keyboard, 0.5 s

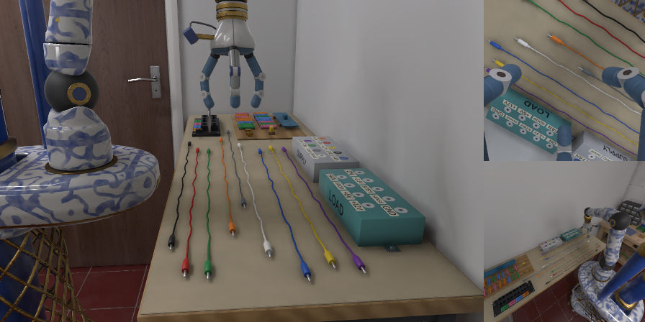R -17 120 750, 1 99 -17, -8 17 98, 91, tips 0 -57 147, 45 26 147, -45 26 147. Base. Camera 1215, 0 31 95, 100 0 0

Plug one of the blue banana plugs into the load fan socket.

> d17 f23 s29 k3 x41 thumb 0 15 -6 index -17 -10 -15 middle 17 -10 -15
